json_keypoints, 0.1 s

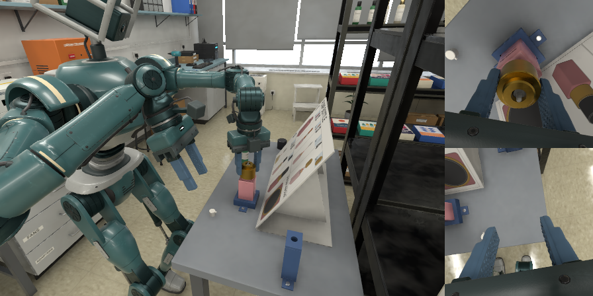R 434 -187 216, 41 4 -91, 11 -99 1, 51. L 484 25 119, 0 0 -100, 76 65 0, 45. Base. Camera 654 -551 499, -35 81 -46, 92 39 -3
{"right": {"points": [385.0, -191.5, 325.1, 430.0, -151.8, 215.4, 437.9, -221.9, 216.0]}, "left": {"points": [484.0, 25.5, 239.5, 508.4, 46.4, 119.4, 458.9, 4.4, 119.6]}, "base": [0.0, 0.0, 0.000]}

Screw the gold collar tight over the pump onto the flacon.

{"right": {"points": [384.8, -191.4, 324.9, 429.8, -151.8, 215.2, 437.7, -221.9, 215.8]}, "left": {"points": [484.8, 25.8, 239.5, 514.0, 50.7, 119.4, 455.1, 0.8, 119.6]}, "base": [-0.1, -0.1, 0.000]}
